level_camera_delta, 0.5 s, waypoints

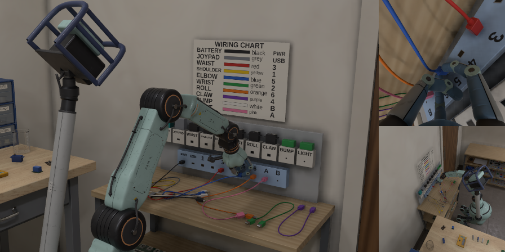R 210 577 1714, 30 83 48, 48 -56 67, 20, tips 0 28 100, 13 1 141, -13 1 140. Base. Camera 652, 0 22 98, 100 -1 0

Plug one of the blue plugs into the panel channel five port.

R502501503500500500486t500500500i482500491m517501492 B500500500
